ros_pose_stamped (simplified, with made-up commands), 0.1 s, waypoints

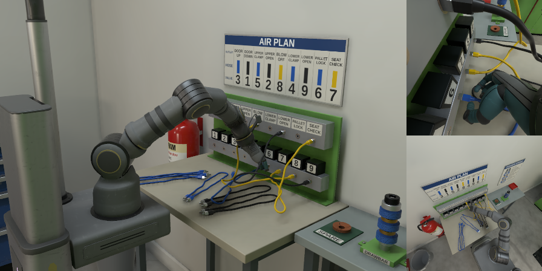R 612 -27 930, 63 29 -72, -19 -84 -51, 14, tips 12 21 91, 14 59 92, 5 37 58. Base. Camera -359 -955 1426, 58 76 -28, 80 -60 0
pose: {position: {x: 0.6118, y: -0.0265, z: 0.9304}, orientation: {x: -0.910, y: 0.176, z: -0.304, w: 0.219}}
gripper: {position: 0.0145}
thumb: {thumb_x: 0.0119, thumb_y: 0.0209, thumb_z: 0.0910}
index: {index_x: 0.0139, index_y: 0.0589, index_z: 0.0919}
middle: {middle_x: 0.0054, middle_y: 0.0370, middle_z: 0.0577}
base: {forward: 0.0000, left: 0.0000, turn_left: 0.000}

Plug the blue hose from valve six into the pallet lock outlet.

pose: {position: {x: 0.5828, y: -0.0267, z: 0.9996}, orientation: {x: -0.909, y: 0.175, z: -0.307, w: 0.221}}
gripper: {position: 0.0140}
thumb: {thumb_x: 0.0136, thumb_y: 0.0210, thumb_z: 0.0909}
index: {index_x: 0.0140, index_y: 0.0585, index_z: 0.0918}
middle: {middle_x: 0.0054, middle_y: 0.0369, middle_z: 0.0613}
base: {forward: 0.0003, left: 0.0002, turn_left: 0.000}
